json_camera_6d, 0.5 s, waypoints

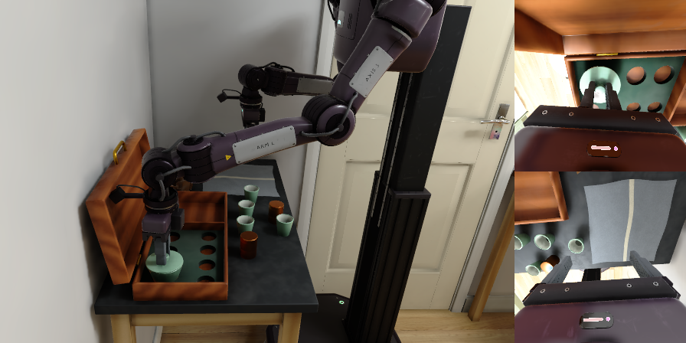R -28 -88 1234, -6 91 41, -8 -42 90, 110. L -205 182 851, -6 91 41, 6 -41 91, 19. Base. Camera 600, 6 -91 -41
{"right": {"position": [-0.028, -0.088, 1.234], "rotation": [-0.995, -0.018, -0.101, -0.085, -0.419, 0.904], "gripper": 0.110}, "left": {"position": [-0.205, 0.182, 0.851], "rotation": [-0.996, -0.082, 0.026, 0.057, -0.411, 0.910], "gripper": 0.019}, "base": [0.000, 0.000, 0.000]}

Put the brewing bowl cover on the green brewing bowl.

{"right": {"position": [-0.028, -0.088, 1.234], "rotation": [-0.995, -0.019, -0.102, -0.085, -0.418, 0.904], "gripper": 0.110}, "left": {"position": [-0.205, 0.182, 0.851], "rotation": [-0.996, -0.082, 0.025, 0.057, -0.410, 0.910], "gripper": 0.034}, "base": [0.000, 0.000, 0.000]}
